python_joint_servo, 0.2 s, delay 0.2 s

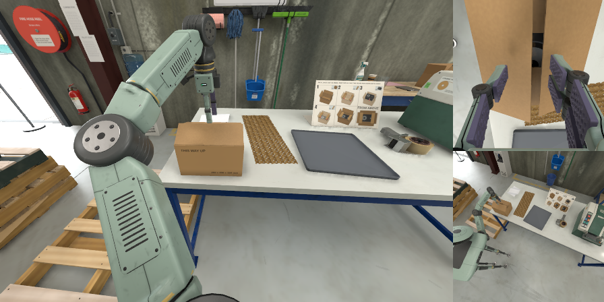R joints -30 117 68 63 74 113 -119, 788 -70 243, 9 -6 -99, 97 -23 11, 51. Torso joints 608. Base. Head -12 35. Camera 242 -18 455, 80 -17 -57, -21 -98 0
arm.servo_j([-0.523, 2.034, 1.191, 1.102, 1.298, 1.978, -2.074])
arm.gripper.move(0.051)
torso.move(0.608)
base.move(0.000, 0.000, 0.000)
head.move(-0.208, 0.610)

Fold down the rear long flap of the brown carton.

arm.servo_j([-0.526, 2.037, 1.189, 1.106, 1.302, 1.972, -2.074])
head.move(-0.209, 0.610)
